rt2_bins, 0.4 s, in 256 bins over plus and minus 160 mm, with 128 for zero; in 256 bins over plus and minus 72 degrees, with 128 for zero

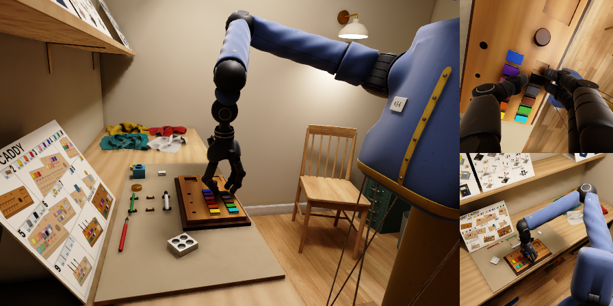R 629 -148 867, -7 -13 -99, -89 -43 12, 30, tips 0 -27 177, 15 24 178, -15 27 179. Base. Camera 740 645 1237, -15 -94 -30, -99 13 8

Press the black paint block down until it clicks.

0 112 122 137 128 128 128 198 128 127 128 128 130 128 128 129 127 128 128 128
